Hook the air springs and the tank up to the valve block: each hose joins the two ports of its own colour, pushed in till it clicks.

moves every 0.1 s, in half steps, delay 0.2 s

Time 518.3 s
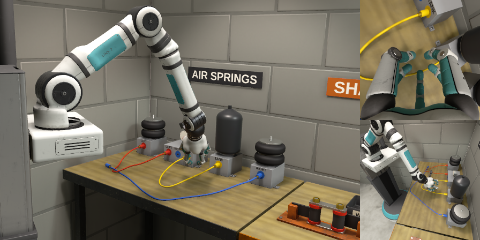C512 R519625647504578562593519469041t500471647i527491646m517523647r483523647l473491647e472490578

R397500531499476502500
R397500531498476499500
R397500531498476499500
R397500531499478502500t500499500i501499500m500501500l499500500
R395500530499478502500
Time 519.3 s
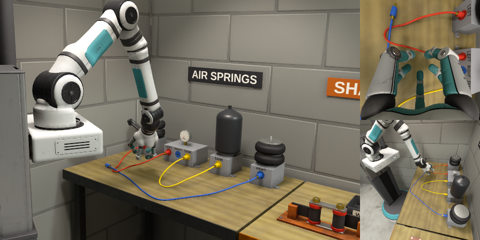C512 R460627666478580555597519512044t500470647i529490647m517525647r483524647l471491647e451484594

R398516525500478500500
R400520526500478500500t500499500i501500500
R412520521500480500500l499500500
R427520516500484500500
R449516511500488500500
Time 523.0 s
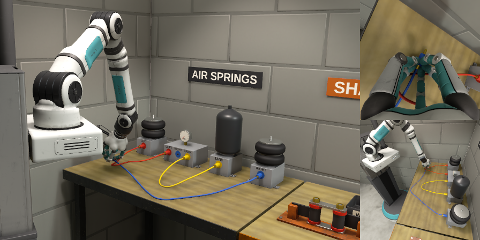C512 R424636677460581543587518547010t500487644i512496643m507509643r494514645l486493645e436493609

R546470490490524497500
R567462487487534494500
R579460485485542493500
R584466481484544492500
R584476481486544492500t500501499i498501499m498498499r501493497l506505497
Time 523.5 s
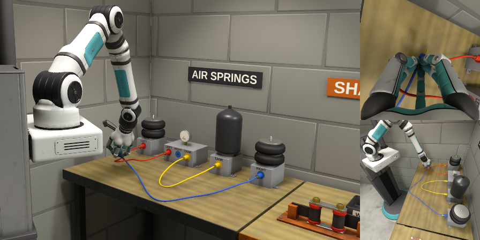C512 R436630675471586543595518527010t500487644i512496643m507509643r494514645l486493645e437487605

R582486484489546491500t500502499i496502498m498497498r502492496l507505496
R578492487489546491500t500504498i495502497m497495497r503491495l509506495
R571498494494544491500
R563498503496542491500i495502498
R557502511501540491500r502491496
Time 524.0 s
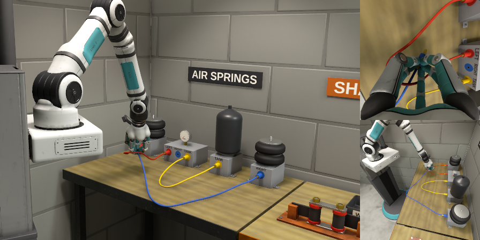C512 R460626672496592540598512483009t500488644i511496643m506509643r495513644l487493645e439482598

R551502517505538491500
R541504518507532492500m497496498
R534504518506526494500
R527506517508522495500t500502499i497501498m498497498r501492496l506505496
R525508513508520495500t500501500i499501499m499499499r501493497l505505497
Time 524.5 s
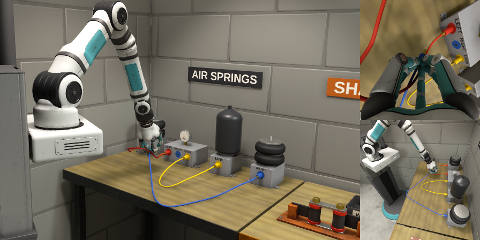C512 R475627676516590541587507451008t500488644i511496643m506508643r495513645l487493645e441484600

R523508512508516495500
R521508508509514496500
R518506509511514497500i498501499
R518508509513514498500
R524510510513516498500
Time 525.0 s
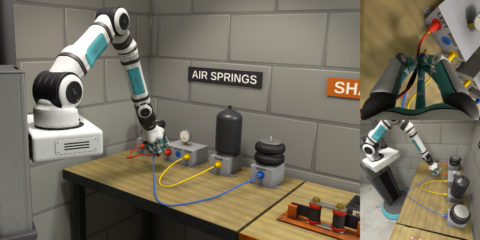C512 R482629681526587543578507437009t500488644i511496643m506509643r495513645l487493645e442489604

R534516514515522498500
R540522515520526498500
R534518514520522498500t500502499i497501499m498498499
R524512510515514498500
R518504509508508498500i498501499
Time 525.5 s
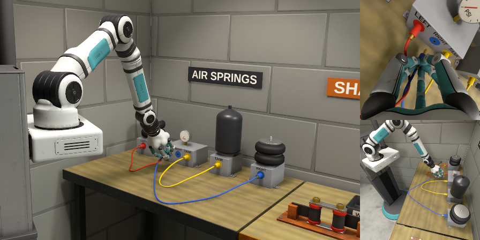C512 R491634685536579549565517426009t500488644i511496643m506509643r494513645l487493645e445495607

R512500507
R508496507
R503496502
R500498500
R501498498
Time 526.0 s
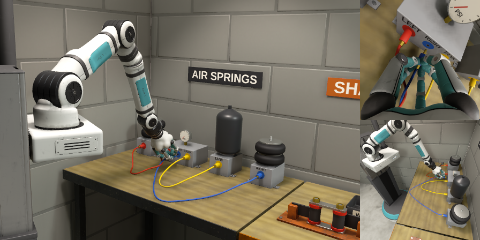C512 R495635688539576551561520423009t500488644i511496643m506509643r494513645l487493645e447499609

hold
hold
R502496501503498499500
R504496505
R504496505
R504496505
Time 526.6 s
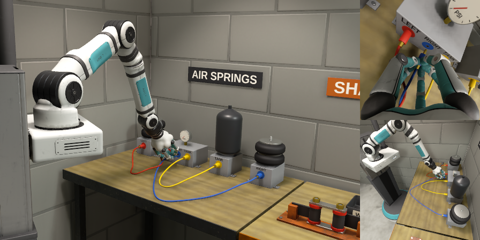C512 R495635689539576552561520424009t500488644i511496643m506509643r494513645l487493645e447500609

R504498505
R505498503
R505498503
R504496505
R504496505
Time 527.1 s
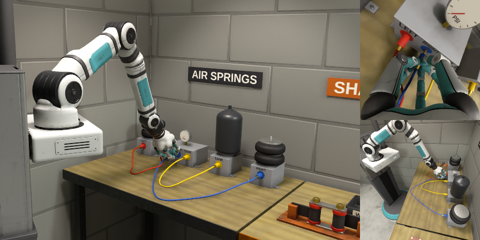C512 R496635691539576552562521424009t500488644i511496643m506509643r494513645l487493645e447501610

R504496505i497501498l506505496
Rt500503499i496502498m498496498r503491496l507506496
R503496502i495502497m497495497r504490495l509506495
Rt500504498
Ri494502497m497495497r504489494l510506494
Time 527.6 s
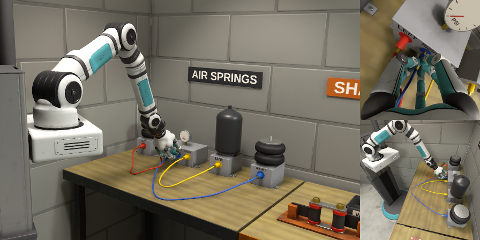C512 R497635692539576552562520424009t500489644i511496643m506509643r494513645l486493645e448502610

R503496502
R506496506
R510494511t500501499i498501499m499497499r503492496l507505496
R511492513t500501500m499498499r502493497l505505497
R512490514i499500499
R515490518t500501500i498501499l506505497
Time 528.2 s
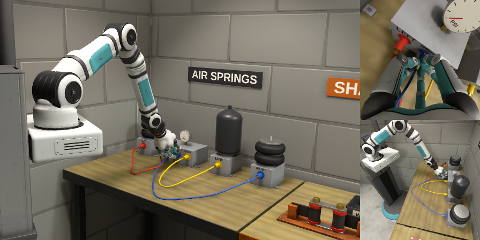C512 R498635693539576552562520424008t500489644i510497643m506508643r494513646l487493645e448502610

R518490520m500498499
R516492519
Ri498501499
hold
hold
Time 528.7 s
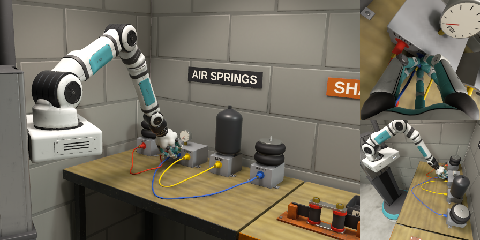C512 R499634695538577551562520424010t500489644i511497644m505509643r490514647l483494647e448503610

R506496506
R501500498
R497502493t500499500i501500501m502501501r504494497l506503497
R495500490
R495498490i499500500m500499500r502494497l505505497
Rt500503498i495501497m497496497r504491495l508506495
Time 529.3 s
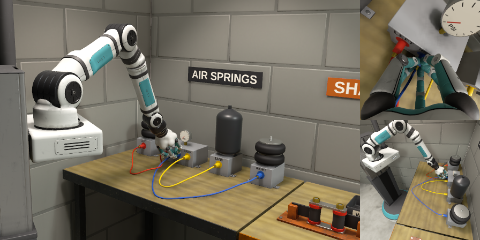C512 R499635694539576552562520424009t500488645i511496644m506509643r492514646l485492646e448503610

R495498492m497496498l507506496
Rt500504498i495502497m497496497l508507495
R497498493500498500500i495502497m497496497r503491495
Rt500501500i499501500m500499500r500494498l503506498
Ri499501499
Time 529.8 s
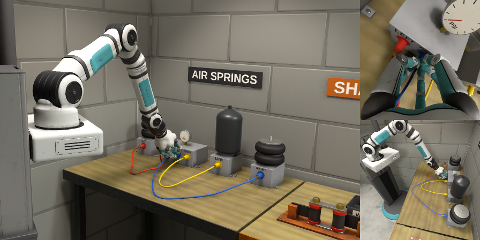C512 R498635694539576552562521424007t500489644i510496644m505508643r495512645l488492645e448502610

Rl503504498
R499496497t500499500i499500500m501500500r499496498l501504499
Rt500497501i503499501m503503501r497500500l497503500
R499494497t500492502i507498503m506507503r494504501l493501502
R498494496t500495501i505499502m504505502r495502501l495502501
R497494493t500494501i507498502m504506502r493504501l492502502
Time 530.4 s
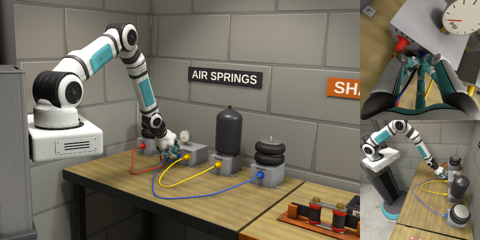C512 R498635693539576553562521425010t500487645i512496644m507509644r494513645l488492645e448502610

R497492493t500498501i503499501m501503501l494502501
R497488493t500495500i505498500m503504500r495504500l491501500
R494482491t500498500i502499500m501502500r499501500l498500500
R490474485t500496500i504499500m503504500r499503500l497498500
R488464481t500498500i502499500m502502500r500501500l500499500
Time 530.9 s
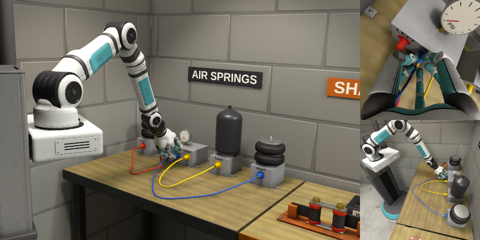C512 R498633693539576553562521425026t500479647i519494647m512516647r487517646l479494647e448501609

R482446475t500495500i505498500m503504500r498504500l497498500
R476430467t500499500i502499500m501501500r499501500l499499500
R470418456t500496500i504499500m503504500r497504500l496498500
R466416451t500498500i502500500m501502500r499502500l498499500
R467430454t500495500i505499500m503504500r497504500l495499500
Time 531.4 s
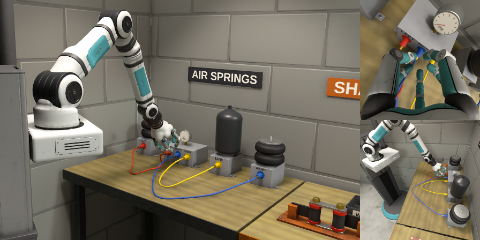C512 R493621687539576553562521425035t500474646i524492647m515520646r485520646l476492647e444489603

R473450460t500493500i507498500m504506500r496506500l493498500
R485474475t500492500i508497500m505506500r495507500l492498500
hold
R499500497m502503500l497499500
hold
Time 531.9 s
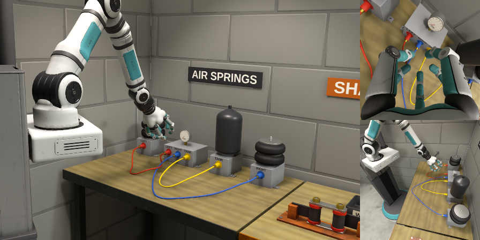C512 R486605677539576553562521425050t500467646i531490647m519526646r481526646l469490647e436475591

hold
hold
hold
hold
hold
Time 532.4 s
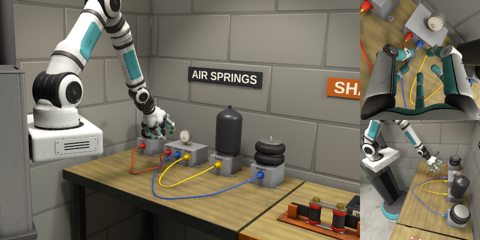C512 R486606677539576553562521424056t500464646i534489647m521529646r479529646l466489647e436475591

hold
hold
hold
hold
hold
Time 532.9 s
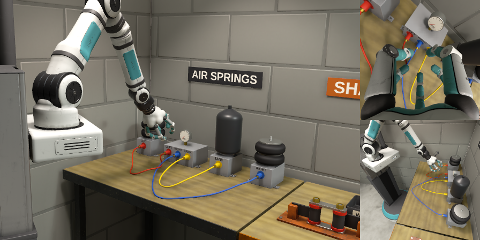C512 R486606677539576553562521424056t500464646i534489647m521529646r479529646l466489647e436475591

done
